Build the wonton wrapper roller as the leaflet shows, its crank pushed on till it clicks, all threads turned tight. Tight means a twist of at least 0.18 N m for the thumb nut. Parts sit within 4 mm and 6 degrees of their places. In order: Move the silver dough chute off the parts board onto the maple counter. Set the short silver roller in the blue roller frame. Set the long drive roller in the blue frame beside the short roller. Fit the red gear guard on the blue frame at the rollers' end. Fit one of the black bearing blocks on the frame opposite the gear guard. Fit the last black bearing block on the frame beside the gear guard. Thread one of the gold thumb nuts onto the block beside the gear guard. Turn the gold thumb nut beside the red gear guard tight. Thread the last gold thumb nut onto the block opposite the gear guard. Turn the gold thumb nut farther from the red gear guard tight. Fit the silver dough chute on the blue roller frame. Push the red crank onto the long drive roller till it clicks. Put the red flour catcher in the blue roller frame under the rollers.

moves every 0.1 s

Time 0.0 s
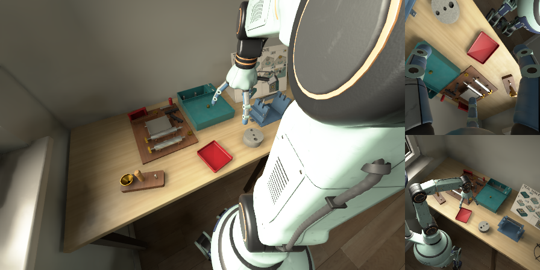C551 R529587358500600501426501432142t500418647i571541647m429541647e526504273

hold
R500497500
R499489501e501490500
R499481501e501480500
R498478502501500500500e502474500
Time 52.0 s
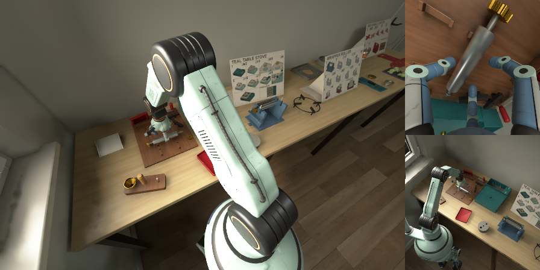C551 R445658384491598515456482588066t500459646i535520647m464521646e489535325

R501511500
R500509500
R500507500
R500505500
hold
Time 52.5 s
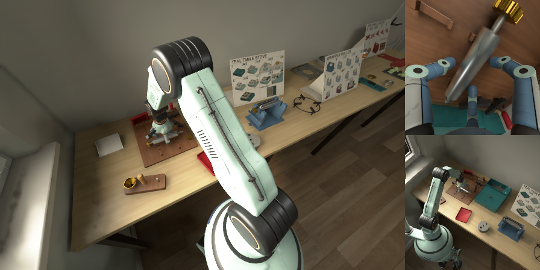C551 R445662384491598515456482588066t500459646i535520647m464521646e487538326

hold
Rt500505500i495497500m505497500
Rt500511500i489494500m510494500
Rt500511500i489494500m510494500
Rt500511500i489494500m510494500
Rt500499500i490494500m510494500
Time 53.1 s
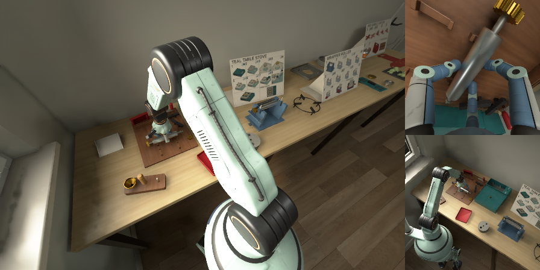C551 R445662383491598515456482588043t500470647i524515647m474515647e487538327

Ri495497500m509495500
Ri494496499m505497500
Rt500502500i498498499m501499499
Rt500516495i483489490m516490491
Rt500529488i469481478m530482479
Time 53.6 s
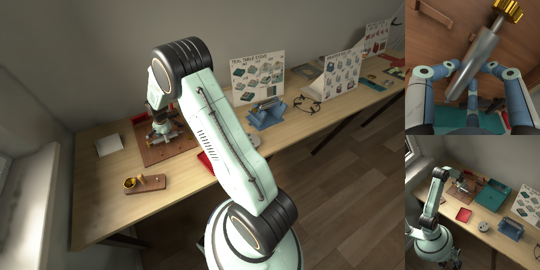C551 R445662384491598515456482588032t500468647i516511646m483511646e487538327

Rt500536481i464477468m535478469
Rt500537480i476479477m523480478
Rt500539478i479479480m520480481
Rt500538480i480478481
Rt500537481m520479482
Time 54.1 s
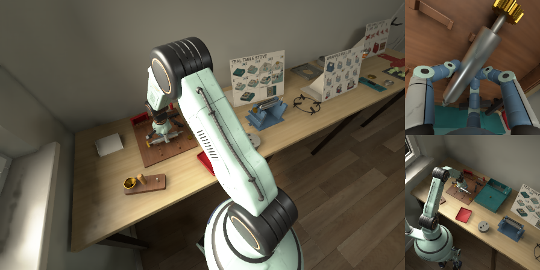C551 R445663384491598516456482588019t500469646i505509641m494509641e487538327

hold
Rt500537480i481477480m519478481
hold
R500498499i482476480
Rm518477481
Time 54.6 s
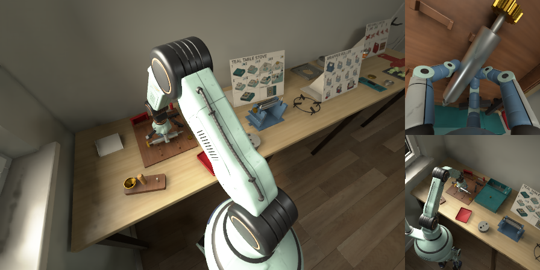C551 R445662383491598516456482588019t500468646i505508642m494508641e487538326

Ri483476480
hold
Rt500538479i484476481m516477482
R500496500
R500491500i485475482m515477483
R500484500
R501479500i486475483
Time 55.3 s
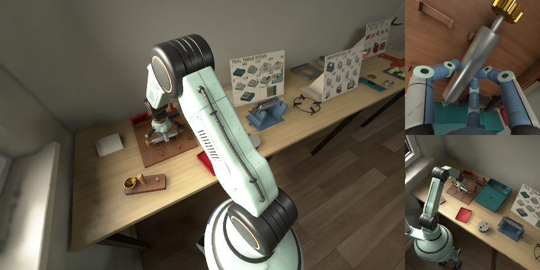C551 R445659383491598516456482588019t500468646i505508642m494508642e488536325

R501472500499501500500t500538478i487475483m514476483
R500466500
R503457501499500500500t500539478i488474484m513476484
R509449502498500501500
R523453506498501502500i489474485m512476485
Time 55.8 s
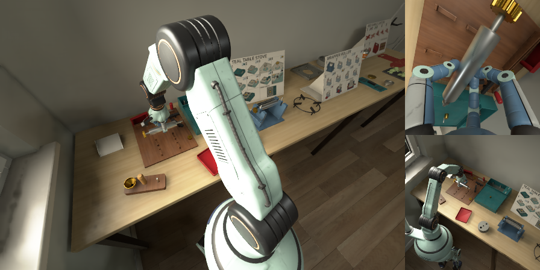C551 R446642384491599514457483589018t500467646i505507642m494507641e495526318

R541466510498500504500
R553481514498500505500i490474485m510476486
R558490515499500506500
R559496515499500506500
R559497515499501505500
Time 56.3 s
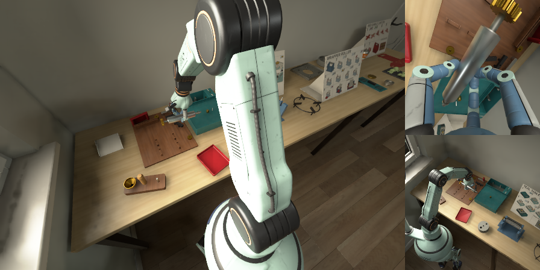C551 R474628391481597512459481589018t500467646i506507642m494507642e511518316

R559498515499501505500
R558498515500500505500
R560497516500500506500
R559497515500500506500t500540477i491474486m509475487
R558498515501500505500
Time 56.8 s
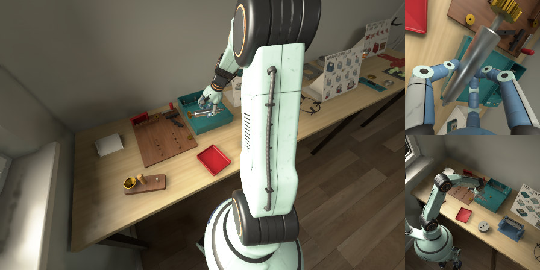C551 R503627398471595512462477590018t500467646i506507642m494507642e526518320

R558498515502500504500
R559497515505500504500
R559498514508501504500
R558498513511501503500
R557498514513501502500
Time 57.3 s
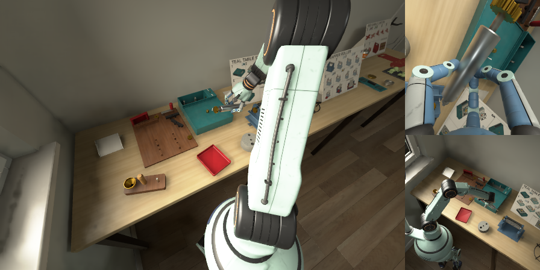C551 R539627407463590523465463586018t500467646i505507642m493507642e540521324

R558497514514502502500
R558498514514502502500
R559498514514501502500
R559498514514501502500
R559498514514502502500
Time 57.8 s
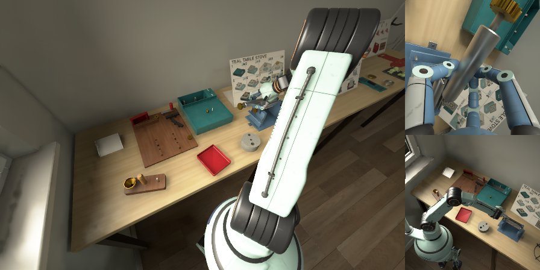C551 R571625415460579546469441574018t500467646i506507642m493506642e557526326

R559498514514502502500t500541476i492475487m509476487
R554499513513501502500
R544500510511501502500
R535502508510502501500
R526505506509502500500
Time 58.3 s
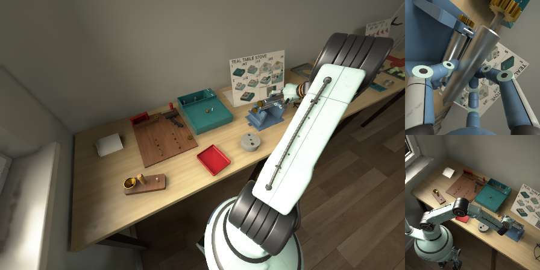C551 R597625421459565564472425559018t500467646i506506642m494506642e574537328

R516508503508502499500
R506510501507502498500
R500508500505501498500
R499504499
hold
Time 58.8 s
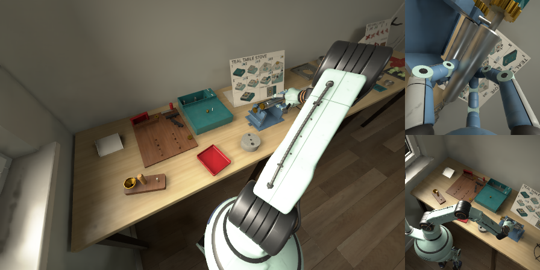C551 R602629422462559571471419552018t500466646i506506642m494506642e577540329

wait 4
R500500500
hold
hold
hold
R499502500500501501500
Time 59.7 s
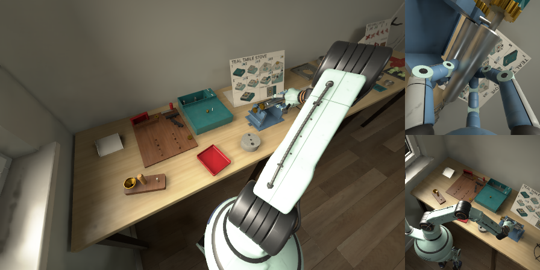C551 R602630423462559571472419552018t500466646i506506642m494506642e577540329

R499506501500502501500
R500511501
R500514501499501501500
R500515500
R500516500
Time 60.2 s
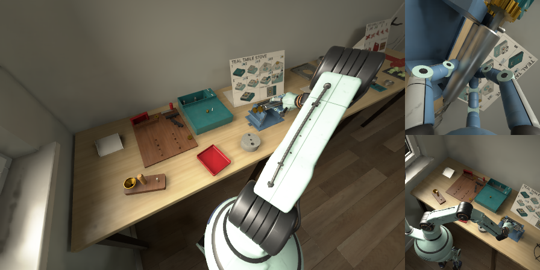C551 R602637423462559571474419553018t500466646i506506642m494506642e578543331

R500516499
R500512499
R500509499
R500507500
R500505500
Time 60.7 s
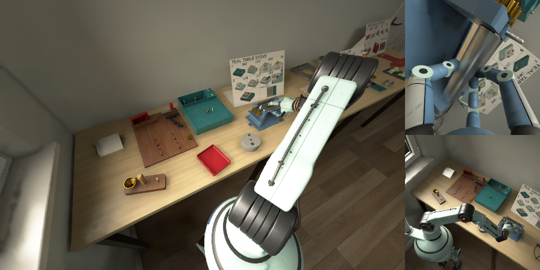C551 R602643423462559571474419553018t500466646i506506642m494506642e580547333

R500503500
R500501499
R500500499
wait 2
R500500500t500523491i495487494m505488494
Rt500501500i499500500m501500500
Rt500498500i502501500m498501500
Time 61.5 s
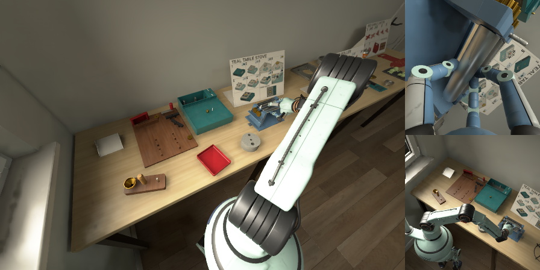C551 R602644423462559571474419553020t500465646i506507643m493507642e580548333

Rt500497500i504502500m496502500
Rt500493500i515507502m485507502
Rt500492500i524511503m477510503
Rt500496500i519508503m482508503
Rt500503500
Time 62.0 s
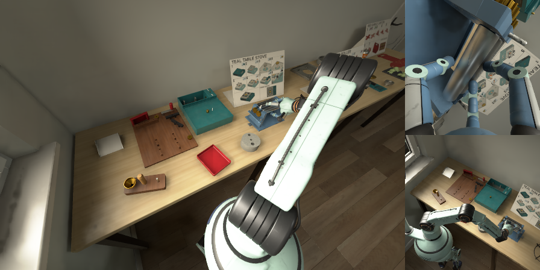C551 R602644423462559571474419553054t500456647i526516645m474516645e580548333

R500500500t500507500m495502502
Rt500508500i501500501
R500499499
R501498498
R501497497
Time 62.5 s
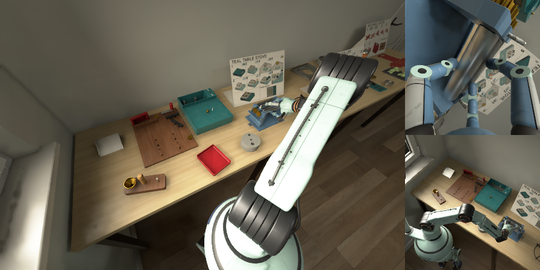C551 R602644423462559571474419553055t500463647i530517647m469518647e580548333

R502497496
R503496495t500503499
R504494493t500503499
R505491490t500503499
R508487486t500501500
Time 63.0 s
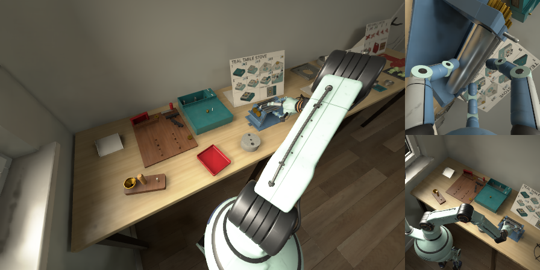C551 R604641419462559571474419553054t500466646i530517647m469518647e581545330

R507482487500500499500t500488501i511506500m490505500
R503475493498499498500t500475501i521512500m480511500
R490473496495497496500t500466500i529517500m471516500
R471476494493496494500t500472499i528516499m473516499
R455484491492496494500t500483500
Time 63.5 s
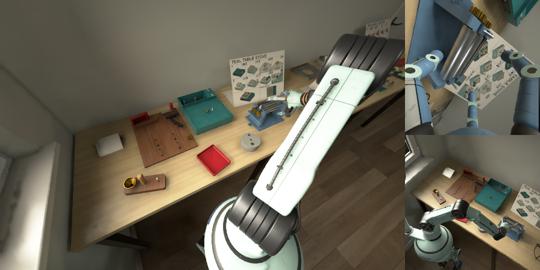C551 R600629414464565567468424557119t500432647i558534648m442533648e574534325

R444492489493496494500t500489499
R441498488493497494500
R440500487493497494500t500498500
R441500487493496494500
R440500487493496494500t500501500
